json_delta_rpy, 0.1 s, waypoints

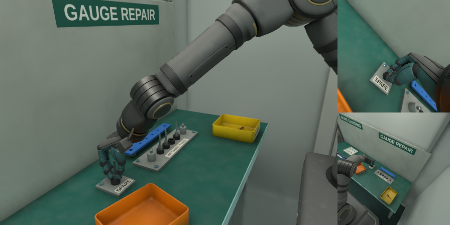R 543 226 833, 0 0 -100, 100 1 0, 6, tips 12 28 105, 21 46 105, 6 47 105. Base. Camera 199 552 1142, 48 -80 -35, -86 -51 -3

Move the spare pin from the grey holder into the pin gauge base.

{"arm": {"position": {"x": -0.5, "y": -3.5, "z": 45.4}, "grip": 0.00, "thumb": {"thumb_x": 1.2, "thumb_y": 13.4, "thumb_z": -3.9}, "index": {"index_x": -2.2, "index_y": -6.9, "index_z": -2.6}, "middle": {"middle_x": -0.6, "middle_y": -3.5, "middle_z": -1.9}}, "base": {"forward": 0.1, "left": -0.4, "turn_left": 0.0}}
